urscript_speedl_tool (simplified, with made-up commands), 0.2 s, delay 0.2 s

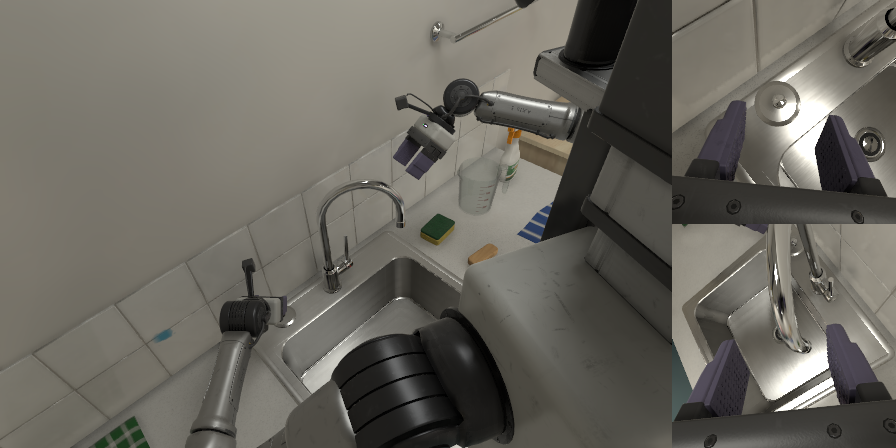R 105 571 767, -66 68 -32, -27 18 95, 64. L -239 813 588, 7 71 70, 99 0 -10, 58. Base. Camera 1853, -7 69 72, 100 10 0

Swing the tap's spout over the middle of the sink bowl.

right: speedl(in_tool([0.000, 0.000, 0.000, 0.00, 0.00, 0.00]), a=5)
right: rq_move(81)
left: speedl(in_tool([-0.001, 0.000, 0.006, 0.00, 0.00, 0.00]), a=5)
left: rq_move(99)
set_base([0.000, 0.000, 0.00])
